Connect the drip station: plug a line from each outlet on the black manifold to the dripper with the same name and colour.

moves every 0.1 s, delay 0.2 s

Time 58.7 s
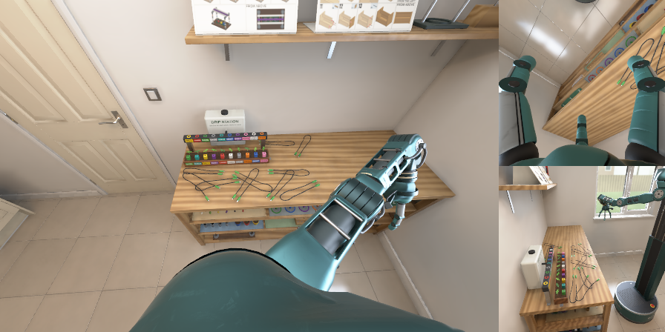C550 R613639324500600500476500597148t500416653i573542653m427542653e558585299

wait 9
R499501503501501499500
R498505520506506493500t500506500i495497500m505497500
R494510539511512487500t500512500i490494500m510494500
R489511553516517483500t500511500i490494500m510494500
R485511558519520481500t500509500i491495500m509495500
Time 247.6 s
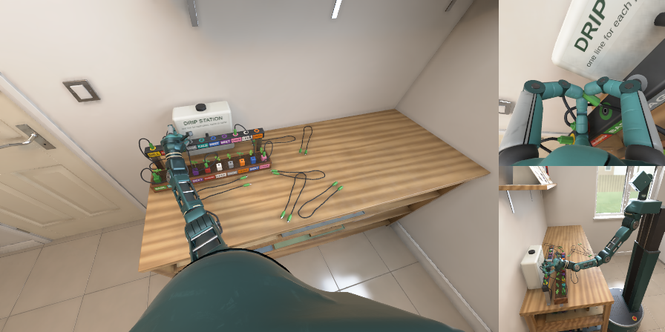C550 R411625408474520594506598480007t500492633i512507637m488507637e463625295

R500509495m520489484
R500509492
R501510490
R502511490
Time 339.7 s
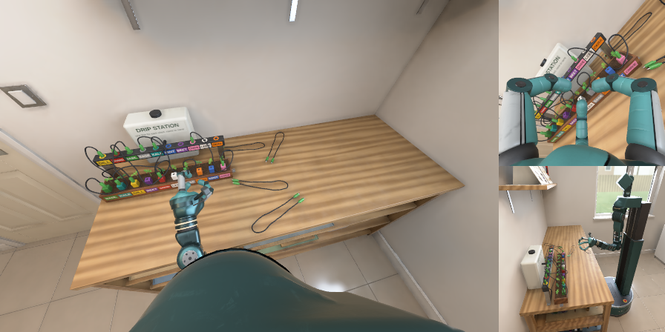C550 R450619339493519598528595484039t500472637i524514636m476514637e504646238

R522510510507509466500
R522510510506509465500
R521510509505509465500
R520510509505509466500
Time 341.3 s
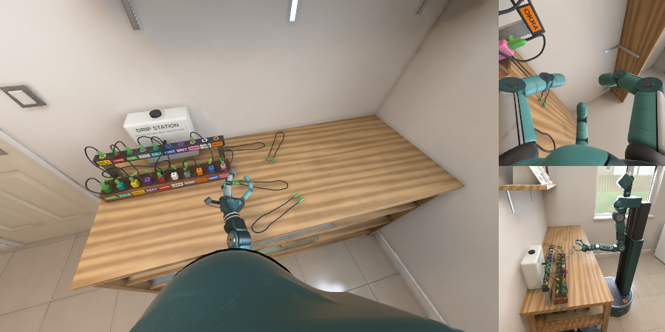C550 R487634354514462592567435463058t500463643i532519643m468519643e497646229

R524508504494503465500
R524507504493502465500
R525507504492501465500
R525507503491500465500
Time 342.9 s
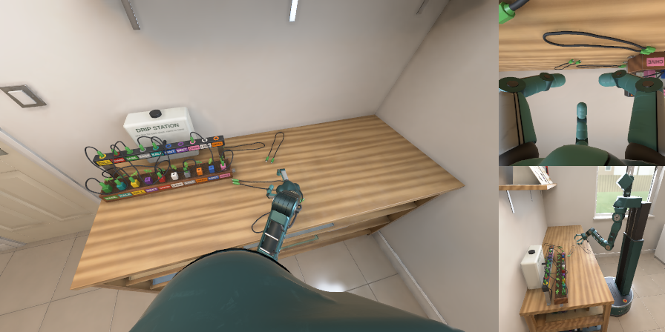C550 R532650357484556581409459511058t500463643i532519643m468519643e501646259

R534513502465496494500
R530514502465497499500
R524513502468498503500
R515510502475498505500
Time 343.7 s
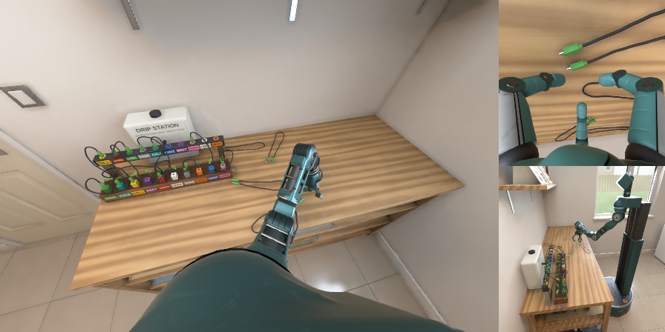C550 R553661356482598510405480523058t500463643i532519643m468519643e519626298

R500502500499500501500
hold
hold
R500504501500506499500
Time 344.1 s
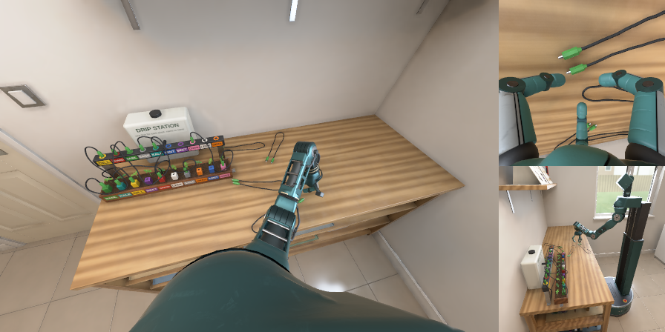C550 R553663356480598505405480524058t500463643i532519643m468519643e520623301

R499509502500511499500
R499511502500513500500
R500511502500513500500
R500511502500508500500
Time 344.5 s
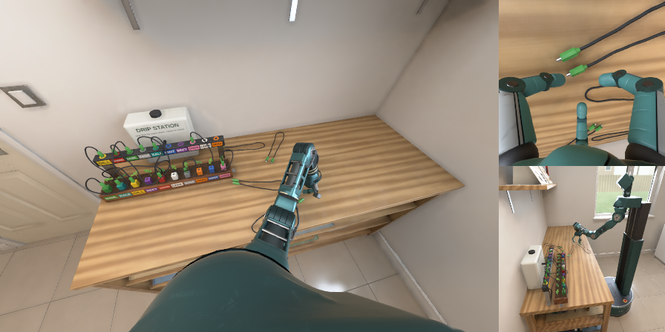C550 R552665356482598507408480534058t500463643i532519643m468519643e520623301

R500512501500503500500
R500510500
R499507500
R496504502
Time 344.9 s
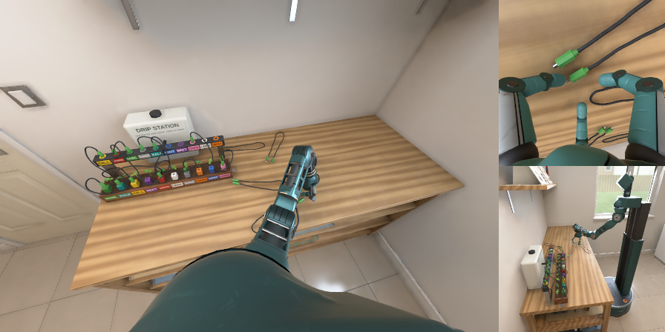C550 R553670357482598508412480543058t500463643i532519643m468519643e520622301

R493502505
R492500507
R492500508
R492500507
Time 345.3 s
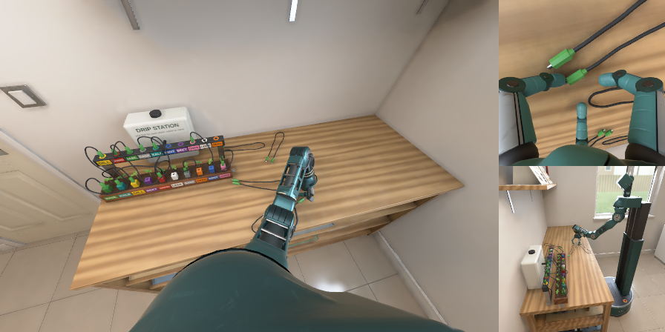C550 R551672358482598508412480543058t500463643i532519643m468519643e519623301

R491500507
R491500507
R492499506t500502498i498499497m502499497
R496493503t500502499i497498499m503498499
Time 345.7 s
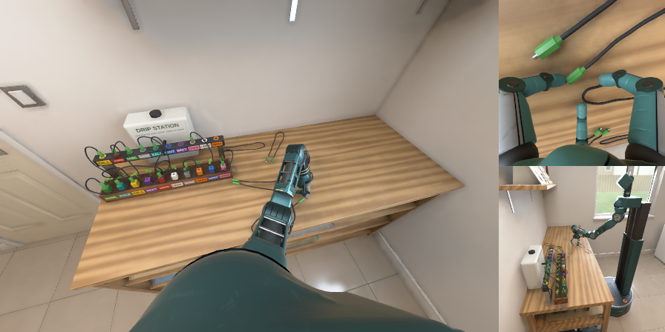C550 R547672361482598508412480543058t500463643i532519643m468519643e518621303

R500488501t500507497i491495497m508495497
R501489499500498498500t500511495i486492494m514492494
R501494499499496496500t500500497i498499495m502499495
R500497499498496495500t500503496i498499497m502499497
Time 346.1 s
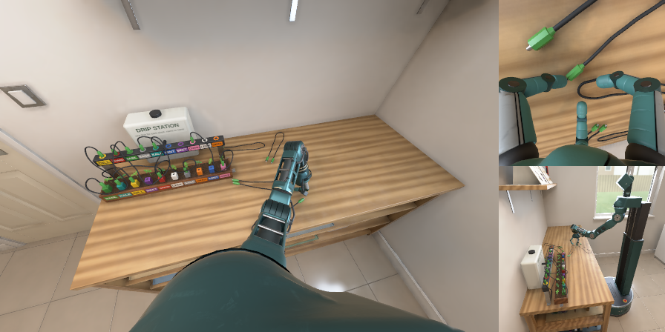C550 R546668363483598508412481543046t500468641i527515641m473515641e517620305

R500498499498496495500t500504498i496498499m504498499
R501498498498496495500t500507499i496498500m505497500
R502498497498496495500t500506500i496498500
R502498496498495495500t500504498i497498498m503498498
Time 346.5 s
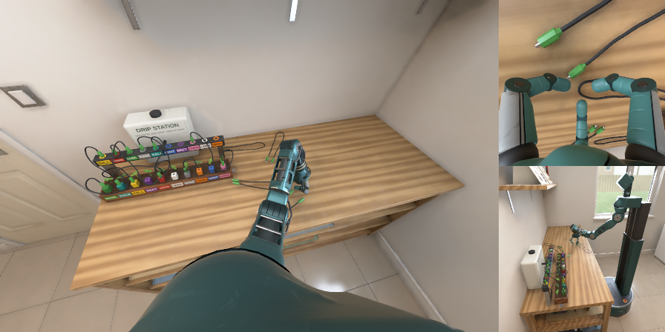C550 R546667362489599505408488537033t500474637i521512636m479512637e515621305

R502499495498495495500t500508495i491495494m509495493
R503499495498496495500t500502500i499500500m501500500
R504499495498496495500t500502500i496498499m504497499
Rt500498503i504502504m496502504
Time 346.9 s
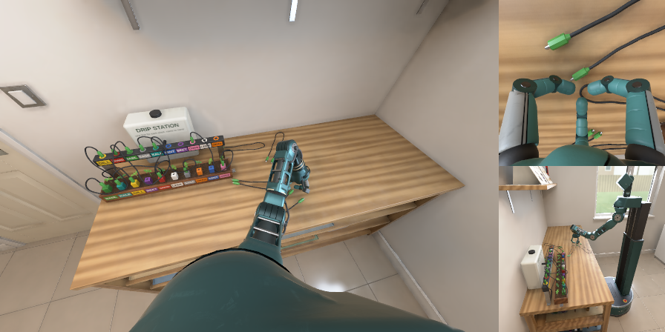C550 R547666360496600502405496531018t500482634i514508633m486508633e513623304

R501500498
R500500499t500498501i503502502
hold
R499501499
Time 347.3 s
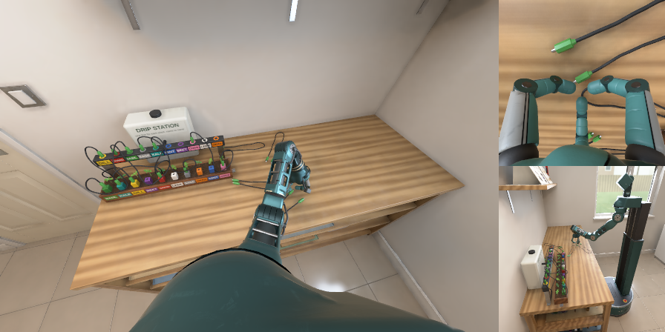C550 R548666359500600500404500529022t500480636i517510636m484509636e512624303

R496509493500498500500
R493517486500496500500
R493519487
R496515493
R498511498
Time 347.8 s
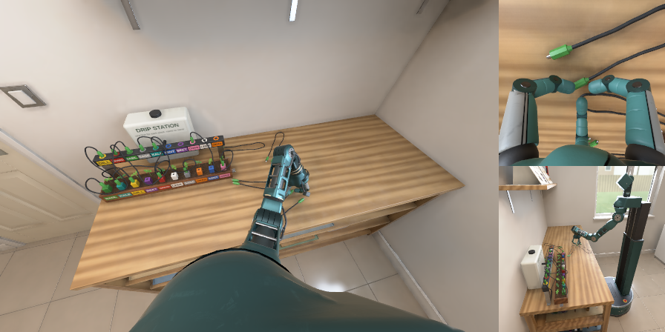C550 R547670356500600500403500526024t500480636i518510636m483510637e511627299

R499509500
R500506500
R500504500
hold
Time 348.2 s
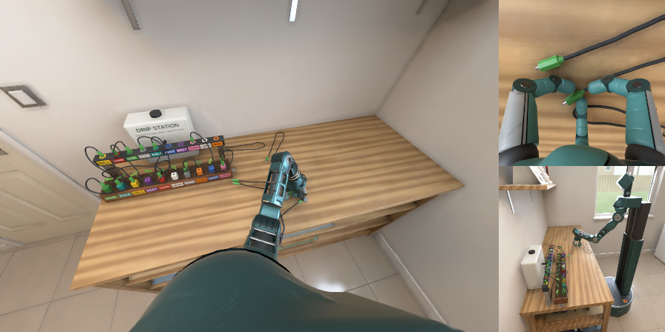C550 R546675354500600500403500525024t500480636i517510635m483510637e510629297

Ri501501503
R501503501t500503500i500500503m503498500
Rt500505500i498499502m505497500
Rt500505500i502501502
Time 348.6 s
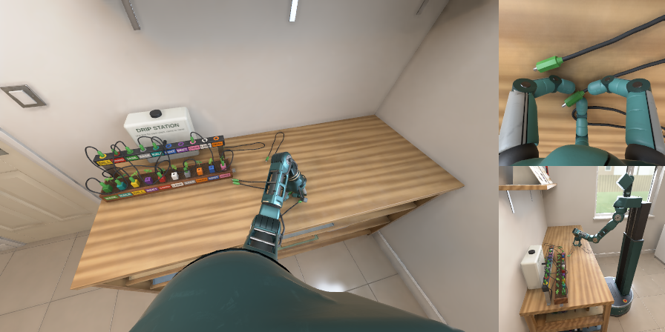C550 R546675354500600500403499525023t500480636i517510634m483510637e510630297

Rt500504500m499500499
Rt500501500
Rt500503497i495497498m507496495
Rt500507494i489493494m514492491
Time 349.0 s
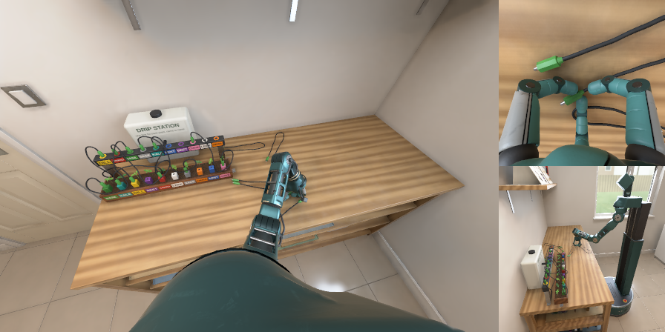C550 R546675354500600500403499525018t500485636i517510634m485508637e510629297

Rt500511492i484491490m518489487
Rt500510493i486492491
R500497500t500509495i494496497m515492490
R500493500t500510494i493496497m516491489
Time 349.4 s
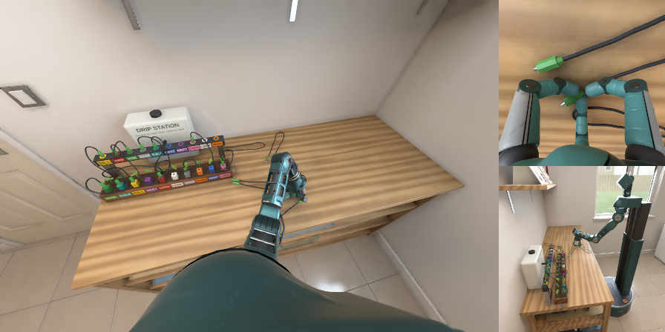C550 R546676354500600500403499525010t500486634i510506630m488507635e510629297

R500488500t500510494i494496497m515491489
R500484500t500508495i496498498m513493491
R500480500t500509495i495497497m513492491
R500479500
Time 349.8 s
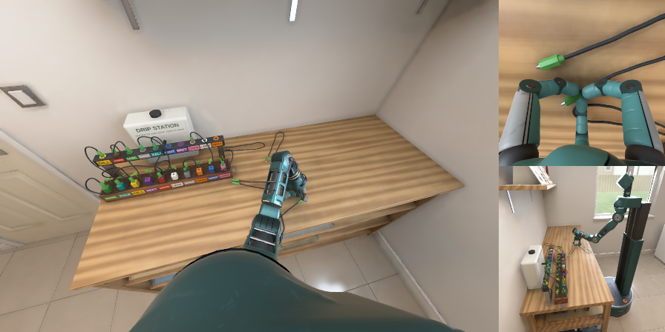C550 R546673354500600500403500525009t500486635i509505631m488507636e510629297

R500487500i495497497
R500495500
hold
hold
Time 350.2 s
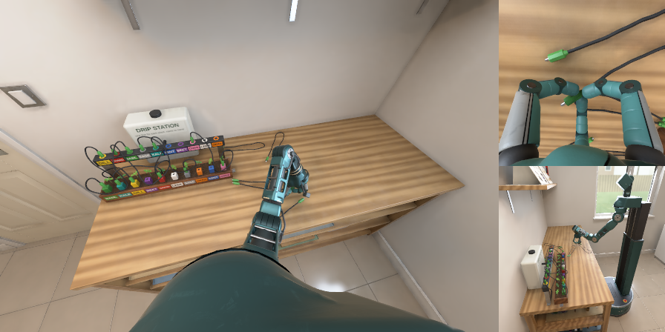C550 R546665354500600501403500525009t500486636i509505632m488507636e511628298

R490496495511500498500
R479493490523500497500
R470490484529501498500t500510494i494497496m515492490
R464487481531501501500t500511493i493496495m516491488
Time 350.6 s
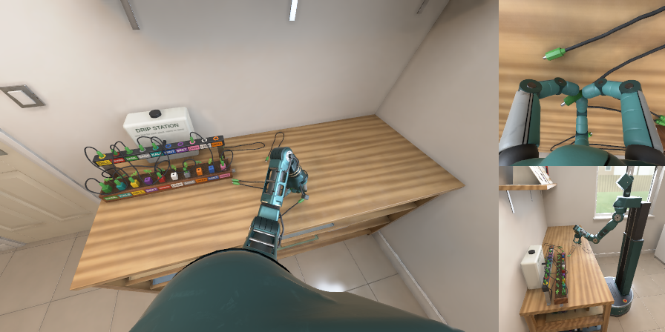C551 R543664353501599511403499525009t500486636i509505632m488507637e509630295

R461485480531502505500t500512492i491495493m518490486
R460485481530503509500t500513491i491495492m518489485
R459485484527503513500
R458486487524503516500
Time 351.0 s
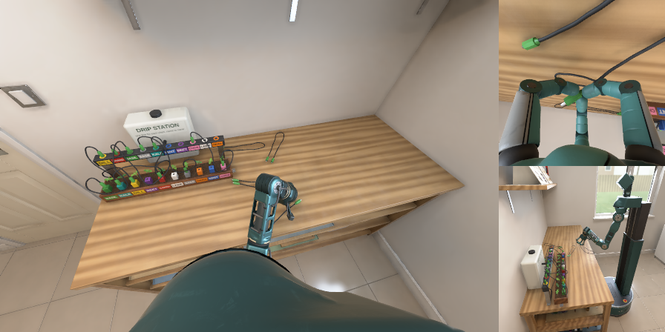C550 R528658347500585553404484524008t500486636i508505633m488507637e501644271

R457486492521503519500
R457487496519504521500
R457487500517504525500
R457488504515504527500
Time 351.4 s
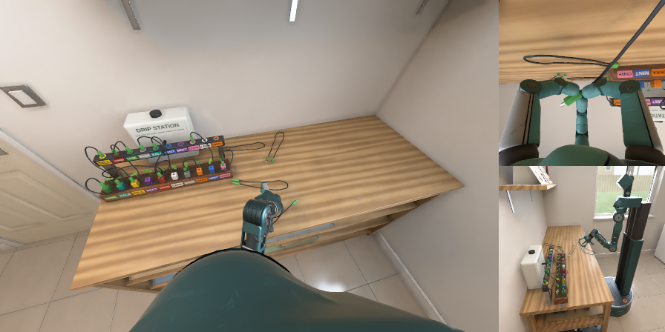C550 R509651343486560579413455519008t500486636i508505632m488507637e495647250

R458489509513504529500
R457489512511504531500
R458489515508504533500
R458490516505504534500
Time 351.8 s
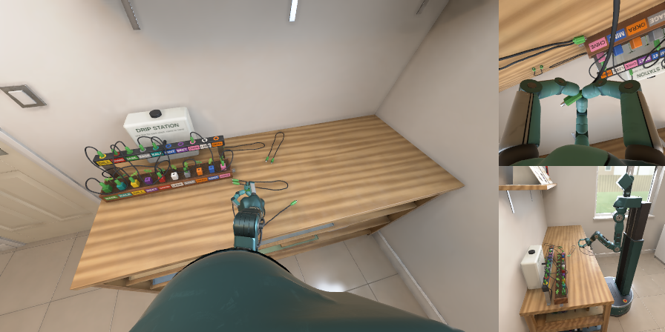C550 R491645345473533590439421511008t500486636i508505632m488507637e495647240

R458490517503504535500
R458490517500504535500
R458489517498504535500
R458489517496503534500
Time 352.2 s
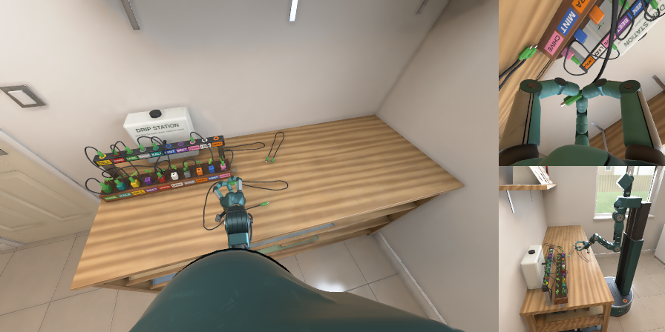C550 R472640352468512594485401507008t500486636i508505632m488507637e495647241

R458489518494502533500
R458489520492502533500
R459489522490502531500
R461489525488502529500
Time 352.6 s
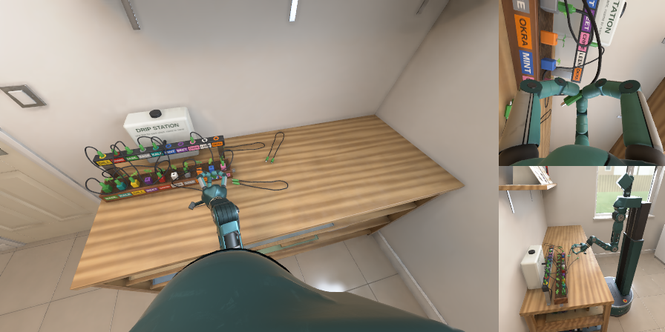C550 R455635359470503595535407514008t500486636i508505632m488507637e494647248

R468493530487503526500
R479501536486505522500
R488506534486505517500
R493509527488504512500
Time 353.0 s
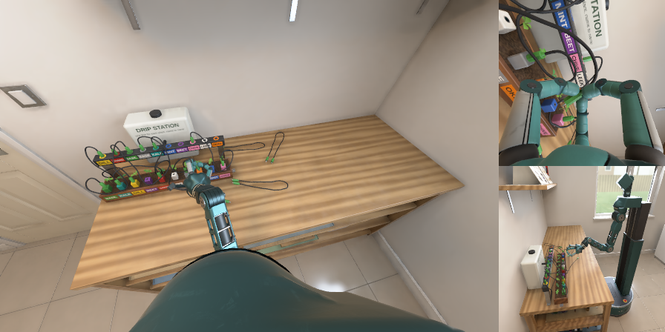C550 R440632370473508596569432525008t500486636i508505632m488507637e489646262

R496509519492503508500
R497508514494502504500t500510494i495497496m514492490
R498506509496501502500
hold
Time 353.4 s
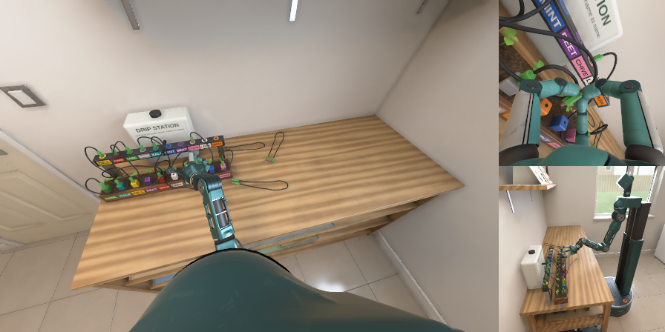C550 R437637381477519595581449530008t500486636i508505632m488507637e485642273

hold
hold
hold
hold
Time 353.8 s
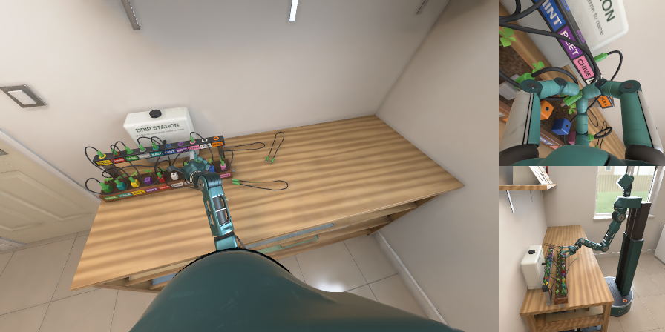C550 R436638383477521595582451531008t500486636i508505633m488507637e484641276

hold
hold
hold
hold
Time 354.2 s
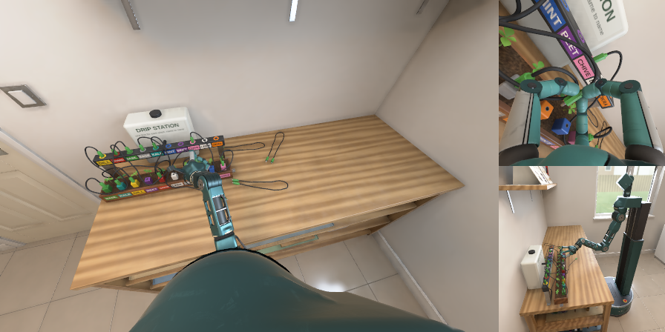C550 R436638383477521595581451531008t500486636i508505633m488507637e485642276

R500504501
R500508503
R499510503
R499510503500500501500
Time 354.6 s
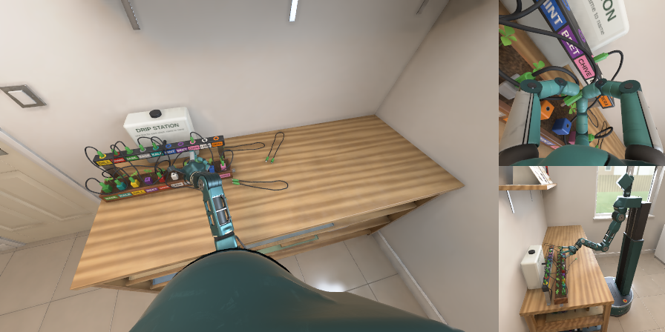C550 R436639383477521595581451531008t500486636i508505633m488507637e484642276

R499511502
R500510501
R500509500
R500507500
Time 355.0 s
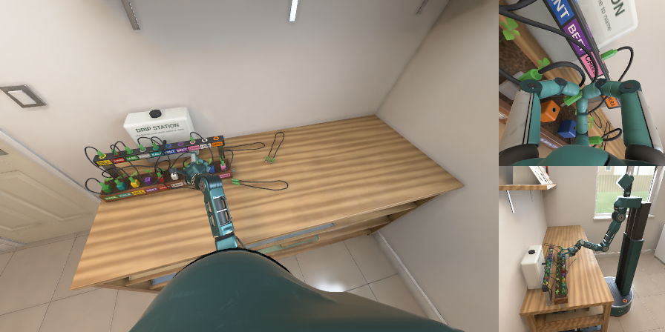C550 R436643384477521595582451531008t500486636i508505633m488507637e485642275

R500506499
R500506498
R501505496i494496495m515491489
R502506493t500512492i492495493m517490487
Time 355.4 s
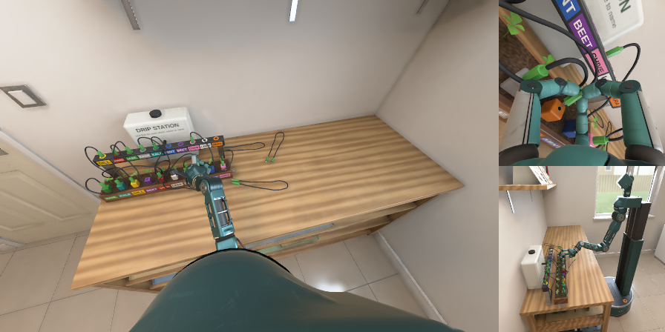C550 R436646384477520595582451530009t500486636i509505633m488507637e485642274

R502507491t500513491i490494492m519489485
R502506491t500514490m519489484
R502508490m520489484
R503510489
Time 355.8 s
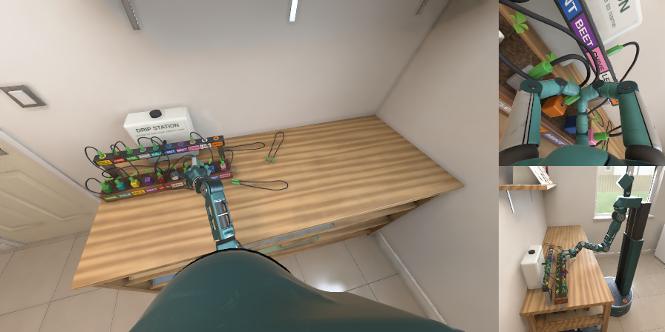C550 R437646382477520595582451530005t500487637i505503630m488507637e486643273

R503513490
R502517491
R501521493
R501523493t500516489i493496496m520488482
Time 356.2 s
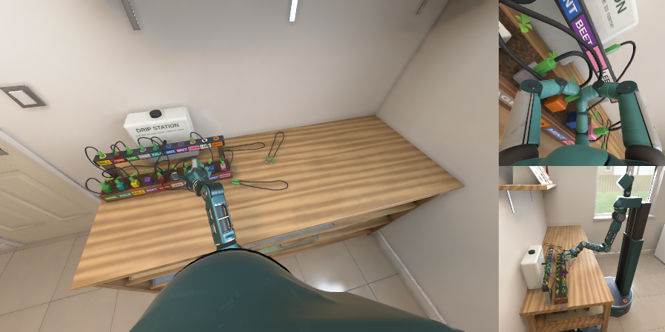C550 R437646380477518596582451529005t500486638i505503629m488507638e486644270

hold
hold
hold
R501512498
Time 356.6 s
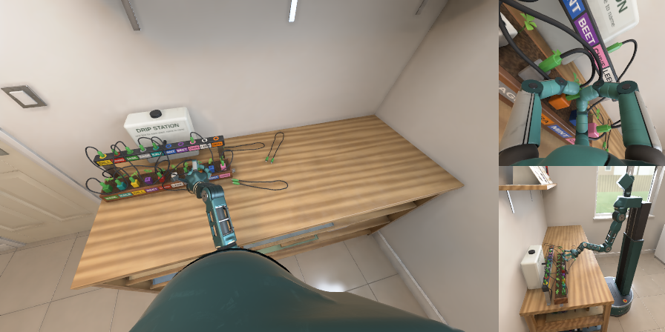C550 R437647379477517596583451529005t500486638i505503629m488507639e487644269

R501506499
R500502500
R500499500
Rt500511491i497499500m515491487
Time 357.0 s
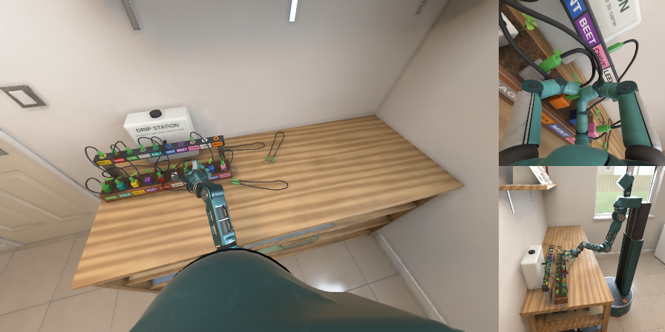C550 R437647379476519595582451530005t500486639i505503629m488507639e487644269

R500499500t500501496i506504505m504498494
Rt500494498i513507507m495503497
Rt500493498i515508508m494503497
Rt500494499i515509508m494503498
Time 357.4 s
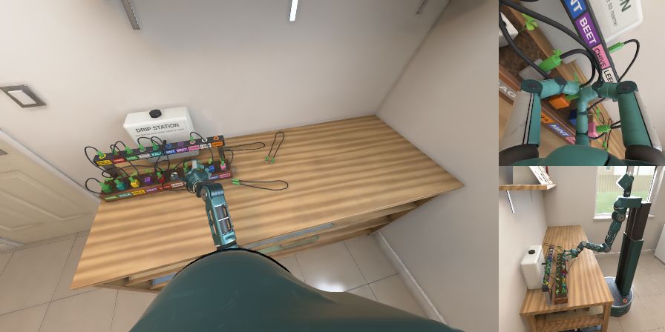C550 R437647378477520595582451531007t500485638i505503629m487507639e487644269

Rt500497500i514508507m497502500
R500497502t500500501i513508507
Rt500501501i513507507m501500501
R501495499t500501500i512507507
